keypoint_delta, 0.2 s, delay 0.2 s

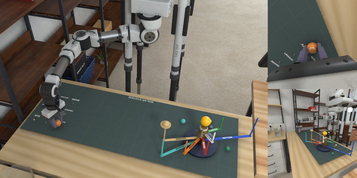R -383 1052 926, 0 100 1, -56 0 -83, 33. Base. Camera 1086, 0 66 75, 100 0 0

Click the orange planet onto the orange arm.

R538457488492500493509500506 B500500500
